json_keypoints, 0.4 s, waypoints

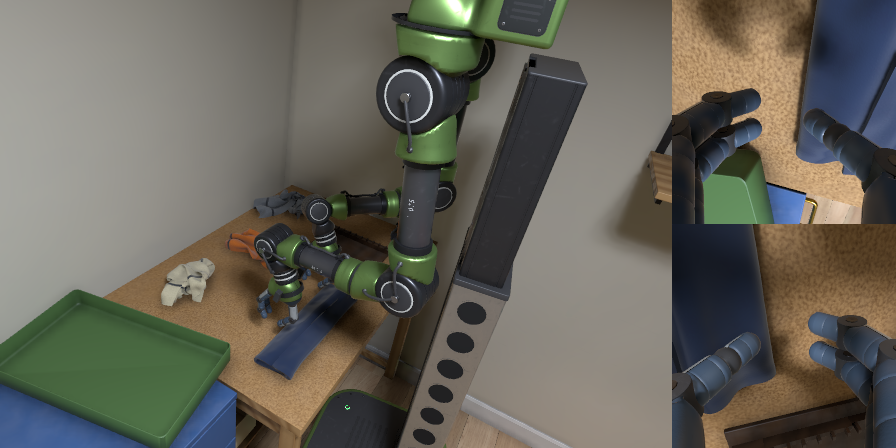R 316 -33 91, 21 -2 -98, 97 -13 21, 34, tips 0 -26 145, 12 25 147, -12 25 147. L 342 165 91, 24 -4 -97, -96 13 -24, 29, tips 0 23 145, 12 -24 146, -12 -23 146. Base. Camera -36 956 939, 25 -81 -52, -92 -37 13
{"right": {"points": [290.3, -30.5, 208.0, 289.8, -30.0, 85.0, 342.0, -37.0, 96.5], "thumb": [0.0, -25.7, 145.5], "index": [11.5, 25.2, 146.5], "middle": [-11.5, 25.3, 146.6]}, "left": {"points": [312.7, 169.6, 207.5, 317.9, 168.6, 85.1, 365.3, 162.0, 97.1], "thumb": [0.0, 22.7, 144.9], "index": [11.5, -24.5, 146.1], "middle": [-11.5, -23.0, 145.9]}, "base": [0.0, 0.0, 0.000]}

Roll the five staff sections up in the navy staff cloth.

{"right": {"points": [343.7, -37.1, 176.1, 329.3, -34.9, 54.0, 382.4, -42.2, 59.4], "thumb": [0.0, -26.0, 145.5], "index": [11.5, 24.9, 146.3], "middle": [-11.5, 25.0, 146.2]}, "left": {"points": [364.5, 162.4, 175.9, 355.0, 163.6, 53.3, 407.7, 156.2, 60.9], "thumb": [0.0, 25.8, 145.7], "index": [11.5, -24.7, 146.7], "middle": [-11.5, -24.9, 146.7]}, "base": [-0.1, 0.0, 0.000]}
